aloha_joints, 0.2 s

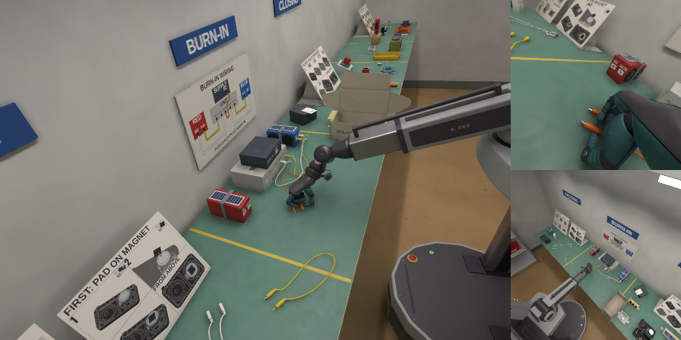R joints 2 70 132 37 -44 -38, 705 76 -1, -8 24 -97, 94 33 1, 10, tips 17 27 104, 18 68 105, 6 36 87, -9 31 79, -18 32 70. Torso joints 702. Base. Camera 565 873 785, 29 -76 -58, -96 -25 -15
[0.041, 1.213, 0.132, 0.646, -0.761, -0.670, 0.11, 0.017, 0.027, 0.104, 0.018, 0.068, 0.105, 0.006, 0.036, 0.087, -0.009, 0.031, 0.079, -0.018, 0.032, 0.070, 0.702, 0.000, 0.000, 0.000]

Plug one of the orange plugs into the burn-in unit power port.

[0.042, 1.212, 0.129, 0.639, -0.763, -0.666, 0.13, 0.017, 0.027, 0.104, 0.017, 0.071, 0.106, 0.006, 0.036, 0.087, -0.009, 0.031, 0.078, -0.018, 0.032, 0.071, 0.702, 0.000, 0.000, 0.000]
